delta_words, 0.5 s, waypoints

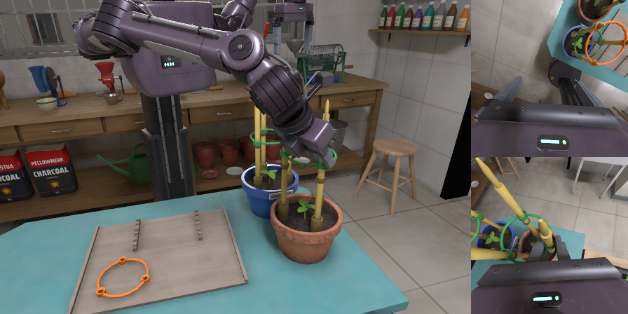R 169 266 552, 53 77 35, 55 0 -83, 24. L 168 85 943, 0 100 0, -83 0 -56, 110. Base. Camera 1324, -2 42 91, 100 4 0

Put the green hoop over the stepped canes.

R down 25 tipaway 0 close 10 L right 0 tipaway 0 B500500500
